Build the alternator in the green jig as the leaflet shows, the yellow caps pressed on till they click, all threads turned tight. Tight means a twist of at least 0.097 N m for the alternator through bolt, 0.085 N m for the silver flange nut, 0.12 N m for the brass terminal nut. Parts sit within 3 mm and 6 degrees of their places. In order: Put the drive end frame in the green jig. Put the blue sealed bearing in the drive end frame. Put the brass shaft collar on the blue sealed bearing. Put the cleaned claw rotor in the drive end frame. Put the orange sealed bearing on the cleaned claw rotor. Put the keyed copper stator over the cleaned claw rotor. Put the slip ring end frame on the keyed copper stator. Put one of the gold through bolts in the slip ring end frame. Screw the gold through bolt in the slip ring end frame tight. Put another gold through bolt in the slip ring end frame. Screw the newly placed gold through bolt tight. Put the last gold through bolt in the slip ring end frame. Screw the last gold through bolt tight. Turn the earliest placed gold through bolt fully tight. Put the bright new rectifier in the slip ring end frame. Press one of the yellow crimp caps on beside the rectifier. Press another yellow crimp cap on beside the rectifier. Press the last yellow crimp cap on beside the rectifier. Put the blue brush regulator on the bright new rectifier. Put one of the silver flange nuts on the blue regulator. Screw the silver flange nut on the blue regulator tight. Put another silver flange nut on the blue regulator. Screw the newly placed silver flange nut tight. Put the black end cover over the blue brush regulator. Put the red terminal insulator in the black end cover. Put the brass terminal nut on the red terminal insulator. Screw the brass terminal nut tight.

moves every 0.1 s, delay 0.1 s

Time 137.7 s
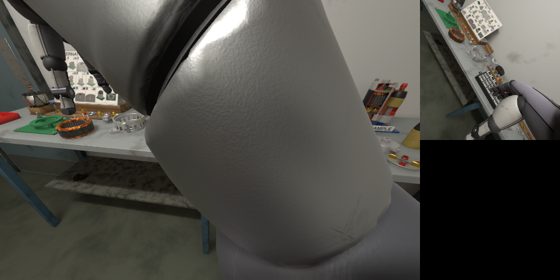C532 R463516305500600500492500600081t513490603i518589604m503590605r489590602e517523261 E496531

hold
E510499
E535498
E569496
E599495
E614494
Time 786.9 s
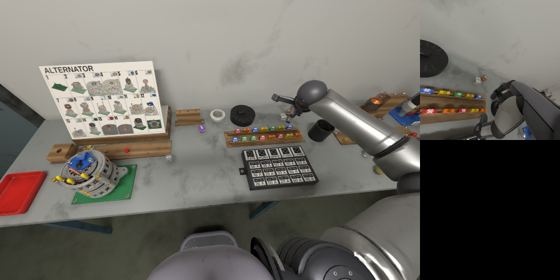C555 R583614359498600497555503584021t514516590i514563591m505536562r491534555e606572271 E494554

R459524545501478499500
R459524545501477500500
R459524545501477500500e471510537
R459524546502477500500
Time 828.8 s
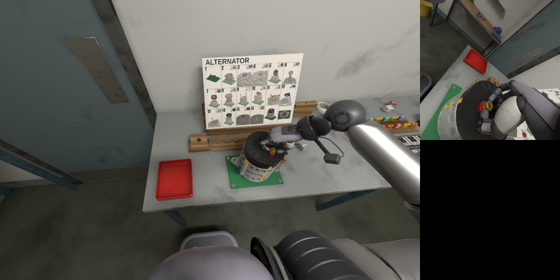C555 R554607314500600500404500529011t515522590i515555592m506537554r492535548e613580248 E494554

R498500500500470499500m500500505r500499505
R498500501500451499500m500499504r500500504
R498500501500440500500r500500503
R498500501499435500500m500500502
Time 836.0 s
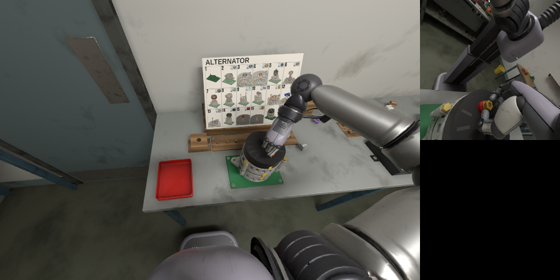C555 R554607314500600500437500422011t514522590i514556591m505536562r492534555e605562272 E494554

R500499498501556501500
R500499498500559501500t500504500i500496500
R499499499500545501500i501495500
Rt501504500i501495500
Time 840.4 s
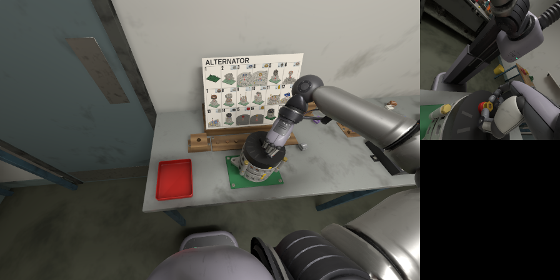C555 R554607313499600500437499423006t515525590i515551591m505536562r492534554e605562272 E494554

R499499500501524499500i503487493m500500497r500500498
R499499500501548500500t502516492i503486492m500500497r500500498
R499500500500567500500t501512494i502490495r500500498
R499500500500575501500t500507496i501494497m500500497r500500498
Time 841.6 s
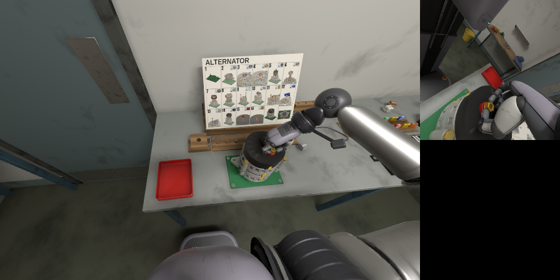C555 R554607313501600500404501471009t514523590i515553591m505536557r492534551e611572257 E494554

R498498500500446501500t500505500i500496501
R498499499500469501500i500496501
Rt500501499i500498499m500501501
R499499499t501507496i502492495m500500498r500500499
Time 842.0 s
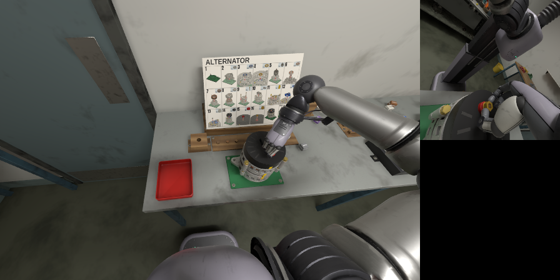C555 R554607313499600500436500423006t515525591i515551592m505536562r492534555e606562271 E494554

Rt501514493i503487492m500500497r500500497
R498499500500504499500t501516492i503486491
R499499500500524499500t501514494i502487493m500500497
R499499500500548500500t501514493r500500498
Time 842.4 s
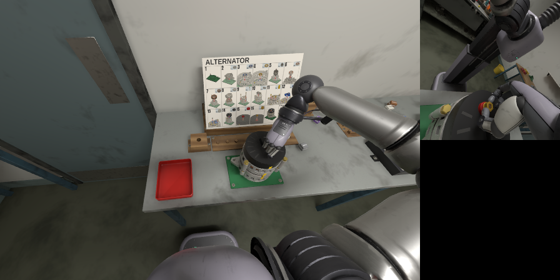C555 R553607313500600500435500424005t515526591i515550591m506536560r492534553e605561271 E494554

R499499500500567500500m500500497r500500498
R500499499500575500500t502515492i500486492m500500497r500500498
R500500499500578501500t503516491i499485491r500500498
R499499499501571501500t503512494i499487493
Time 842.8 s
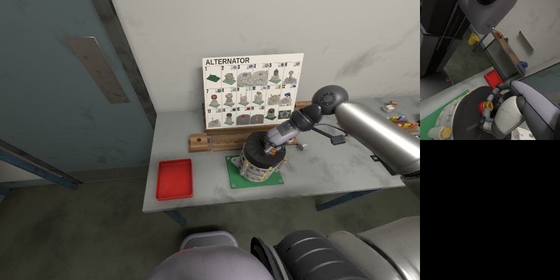C555 R554607314501600500401501483004t513526591i517550592m506536556r492534550e611570259 E494554

R499499500501531501500t501504499i501496498m500500501r500500501
R498498501500483500500t500498501i501502501
R498499502500445500500t499496501i500505501
R498499502499428500500t499495501i501505500
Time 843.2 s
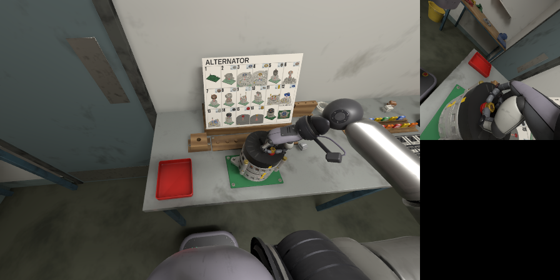C555 R554607314501600501401501512004t514526591i518549592m506536556r492534551e613579250 E494554

R498499501499423500500t499496500i501504500e481453557
R498498500499426500500i500504500m500500501
R497499499500445501500t501500499i498503500m500500503r500500502
Ri497502500m500500504r500500503
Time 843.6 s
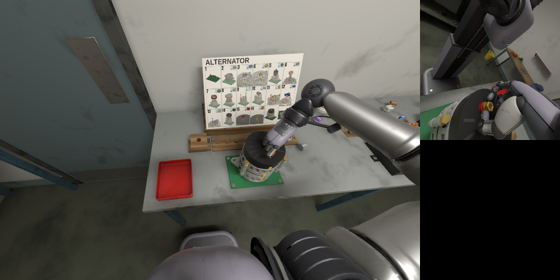C555 R554607313501600500424501435011t513522591i519555592m506536557r492534551e608565266 E494554

R499499499m500500504r500500503
R500499499500497500500i497501500r500500503
hold
Rm500500501
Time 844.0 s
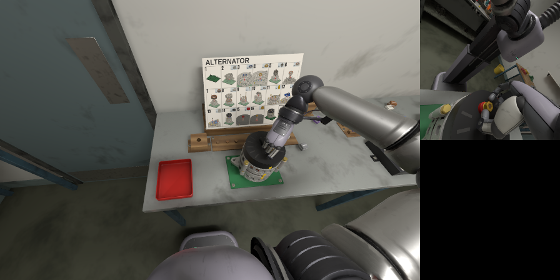C555 R553607313499600500437500423011t514523590i515556592m506536561r492534555e605561271 E494554

hold
hold
R500499499500519500500
R500499499500539500500
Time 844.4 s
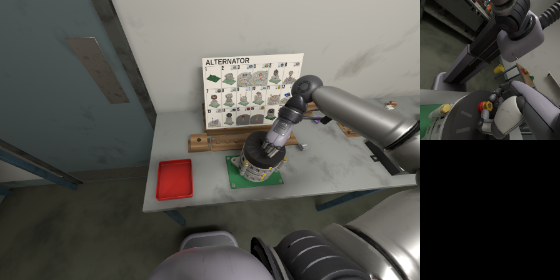C555 R553607313500600500436500423011t514523590i514557592m505536562r492534555e605561272 E494554

R500499499500555500500
R500499499500557500500t500504500i500496500
R499499500500543501500t500505500i500495500
Ri501495500
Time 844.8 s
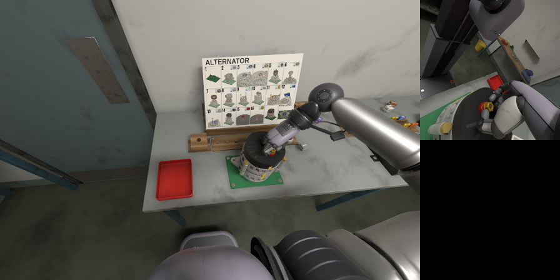C555 R554607313500600500405501468009t514524590i514555592m506536562r492534555e610568262 E494554

Rt500498500i501495500
hold
Rt501504498i501495497m500500499r500500499
Rt502512495i502491494m500500498r500500497
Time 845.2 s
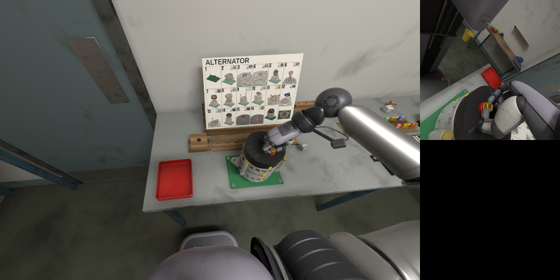C555 R554607314500600500402500481007t514524590i515550592m506536562r492534555e612572257 E494554

Rt502516492i503487491m500500497
R499500500500503500500t501513494i502488493m500500497
R499500500500517499500t501509496i502490495m500500497r500500498
R499500500500534500500t500507497i501492496m500500497r500500498
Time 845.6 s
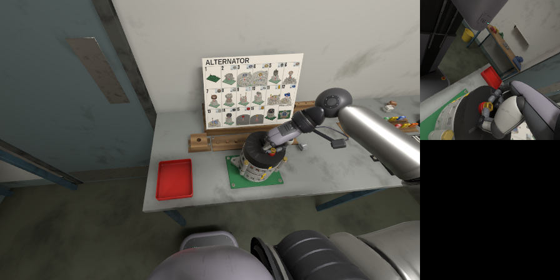C555 R554607314500600501401500483005t515526590i516551592m506536559r492534553e612572257 E494554

R499500499500547500500t500508497i500492496r500500498
R499500499500546501500t500507497i500493497
R499500500500513500500t501502499i502497499m500500501r500500501
R499500500499473500500t501499500i501500500
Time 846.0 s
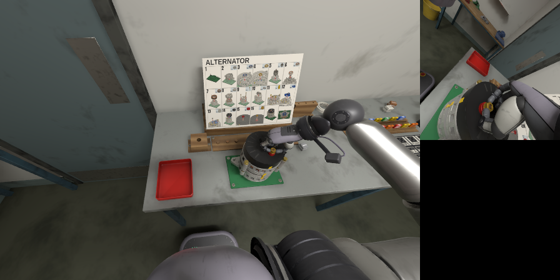C555 R554607314500600500404500528005t514526590i515551592m506536556r492534551e613580249 E494554

R499500500499441499500t501497500i501502500
R499500500499427500500t500496501i500504500
R498499500500423500500t500497500
R498498500500426501500t500505500i499495500m500500505r500500504e476461554
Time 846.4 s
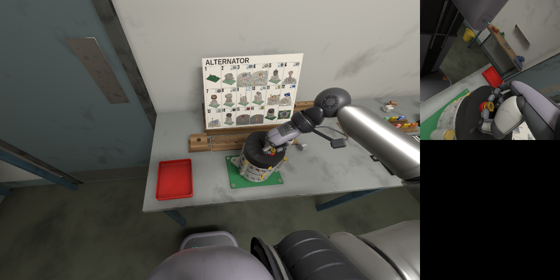C555 R554607313501600500404501471010t515523591i516554592m506536558r492534552e611571257 E494554

R497498500500446501500t500505500i499495500
R498499500499469501500i500494500
Rt500501499i500497498
Rt500508496i502492495m500500498r500500498
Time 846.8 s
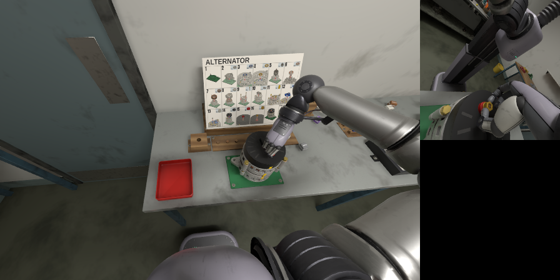C555 R554607313500600500436500423006t515525591i515551593m506536562r492534556e605561271 E494554

Rt501514493i503486491m500500497
R499499500501504500500t501515492i503485490
R499499500501525500500t501515493i503485491m500500497r500500498
R499500500501548500500t500513494i503487492m500500497r500500498
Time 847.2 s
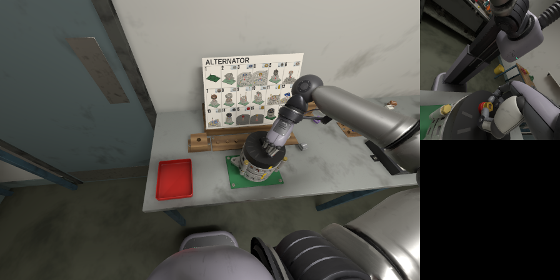C555 R554607313500600500435500424005t515525591i515550592m506536560r492534554e605561272 E494554

R499500500500567500500t500508496i502491495r500500498
R499500500500575500500t500509496i502490495m500500497r500500498
R499500500500578501500t501511495i502488494r500500498
R500499500500571501500t501509496i502490495
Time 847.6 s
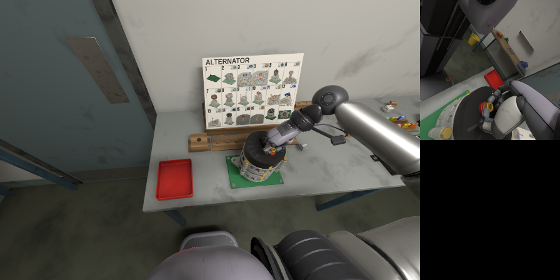C555 R554607314501600500401501483006t514525591i515550592m506536556r492534551e611570259 E494554

R500499500500530501500t501503499i501497499m500500501r500500501
R500500500500483501500t501499500i500501500
R499500500500445500500t501497500i500502500
R499500500500428500500t500496500i499503499m500500501
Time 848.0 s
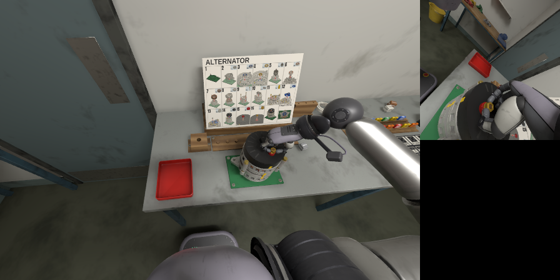C555 R554607314500600500401500511006t514525591i515551593m506536556r492534551e613579250 E494554

R498499500500423500500t499496500i499503499
R498499500500426500500t500505500i500499499m500500506r500499504e476459554
R497499500499446501500t500505500i500499500
R498499500499469501500i500499500r500500503
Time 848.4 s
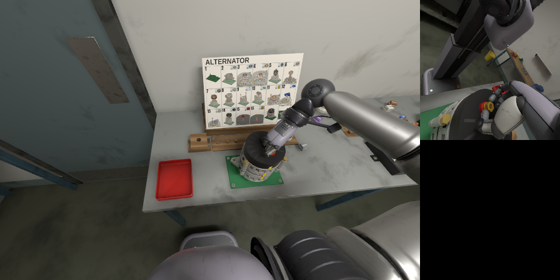C555 R554607313501600500424501435008t514524591i515553592m506536560r492534554e608563266 E494554

Rt500500499i500499499
Rt500506497i501493497m500500499r500501499
Rt501511494i502488494m500500497r500500497
R498499499501505499500t502515492i503486492
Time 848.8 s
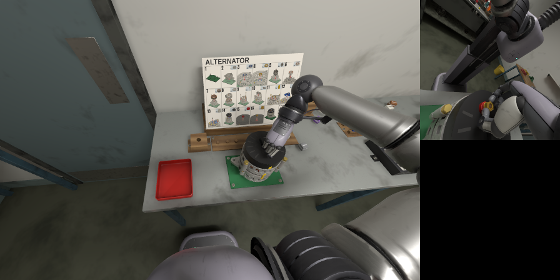C555 R554607313499600499437499422006t514526590i515551591m506536562r492534555e605560272 E494554

R498499500501525499500m500500497
R499499500501548499500t501512495i502489495m500500497r500500498
R499499500501567500500t501509496i502491496r500500498
R499500500500575501500t500507497i501493498m500500497r500500498
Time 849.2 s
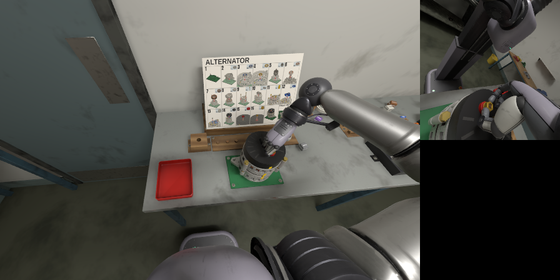C555 R554607313501600501417501445005t515526591i515551591m506536558r492534552e607563267 E494554

R499500500500578501500t501509495i502492496r500500498
R499500500500570502500t501507497i501493497
R499499500500530501500t501502499i501497499m500500501r500500501
R499499499500483500500t501499500i500501500
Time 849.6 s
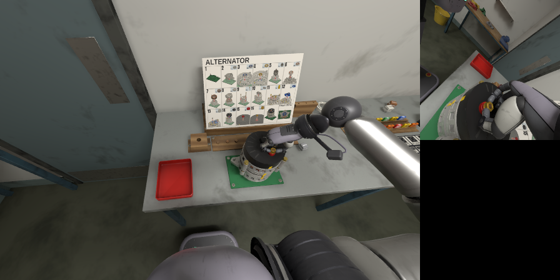C555 R554607314500600500403500523005t514526591i516551591m506536556r492534550e613578251 E494554

R499500499500445499500t501497500i500502499
R498500500500428500500t500496500i499503499
R498500501499423500500i499503500e481449555
R498499500499426501500t500505500i500496501m499500506r500500504
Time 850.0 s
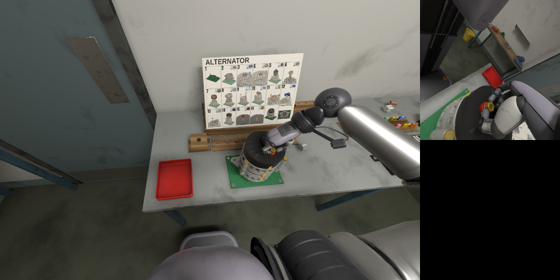C555 R554607313501600500404501471009t515523591i515554591m506536557r492534551e611571257 E494554

R498498500499446501500t500505500i500496501
R498499500500469501500i500495500
Rt500501499i500497499m500501501
R499499499t500507496i501492495m500500498r500500499
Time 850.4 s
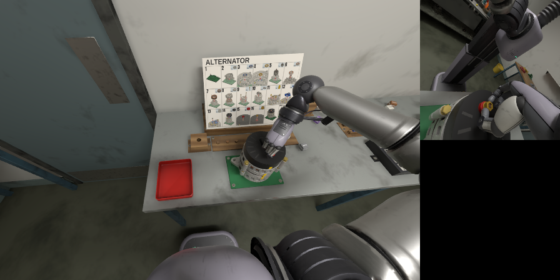C555 R554607313500600500436500423006t515525591i515551592m505536562r492534555e605560271 E494554

Rt501513493i503487492m500500497r500500497
R498499500500504500500t501511494i502489493
R499499500500525500500t501512495i502489494m500500497
R499499499500548500500r500500498
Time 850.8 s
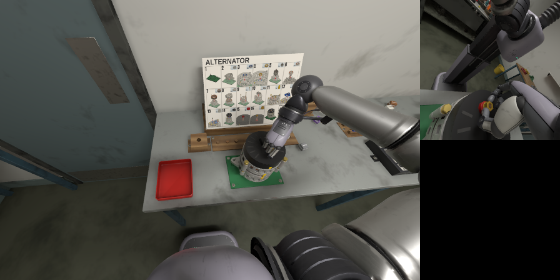C555 R554607313500600500435500424005t515526590i515550591m505536560r492534552e605560271 E494554

R499499500500567500500t501513494i503488493m500500497r500500498
R500499500500575500500t501513493i502487492r500500498
R500499499500578500500t502515492i501485491m500500497r500500498
R498498499501571501500t503511495i497488493
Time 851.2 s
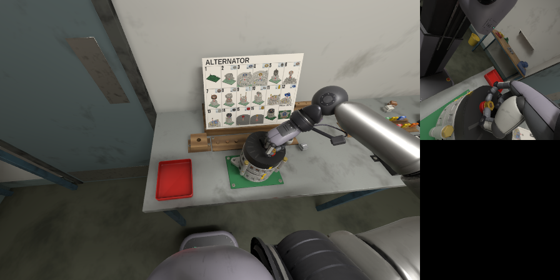C555 R554607313501600500401501483002t513528590i521548591m505536556r492534550e611570259 E494554

R497498501501531501500t501503499i499497499m500500501r500500501
R498498504500483501500t499496501i503502501
R500498505499445500500t498494501i504505501
R499498504499428500500t498494500i503506500
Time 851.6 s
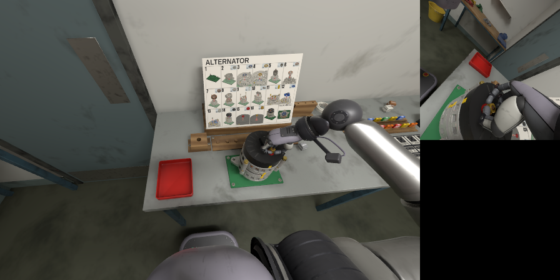C555 R554607313501600500401501512001t515528590i519547591m505536557r492534551e613580250 E494554

R498499502500422500500t499495500i502505500e480449558
R497498500500425501500i499506500m500500502r500500501
R497499499499445501500t500499501i497504501m500500503r500500503
R498499499499469501500i495503501m500500504r500500503
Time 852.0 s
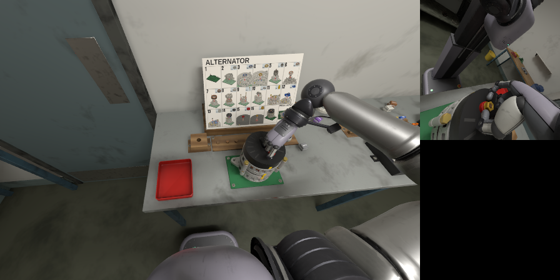C555 R554607313501600501424501435011t514522590i520554591m505536558r492534551e608564266 E494554

Ri496501500r500500503
Rm500500502
R499499499i498500500
Rm500500501r500500501
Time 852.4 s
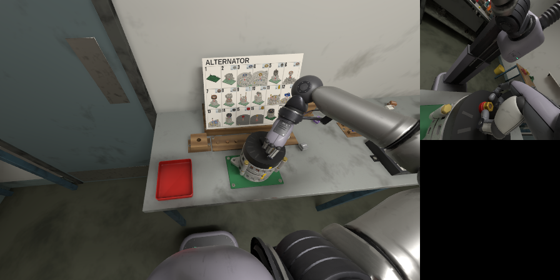C555 R554607313500600500437500422011t514523591i516556592m505536561r492534555e605560272 E494554

hold
hold
Rt501500500
hold
R498499500
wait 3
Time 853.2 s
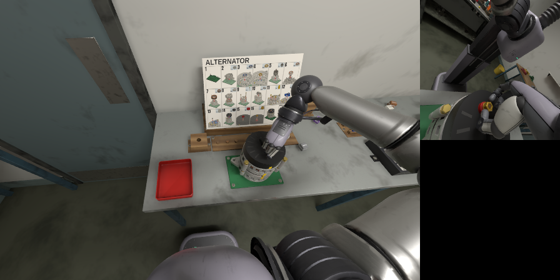C555 R553607313500600500437500423011t515523591i515556592m505536562r492534555e605560272 E494554

R500500499500520500500
R500500500500536500500t500504500i500495500
R500499499500536500500t500505500
Ri500495500
